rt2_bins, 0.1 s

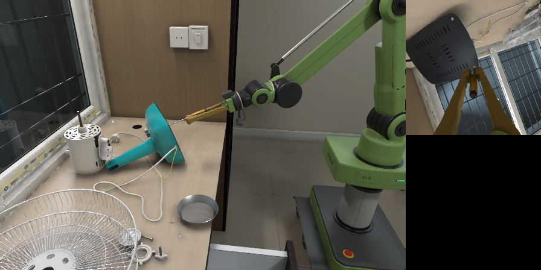R 344 -811 191, 30 -90 -31, 95 27 15, 10. Camera 1252 -644 606, -88 -12 -46, -13 99 0

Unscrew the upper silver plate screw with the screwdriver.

0 127 128 128 119 160 138 255
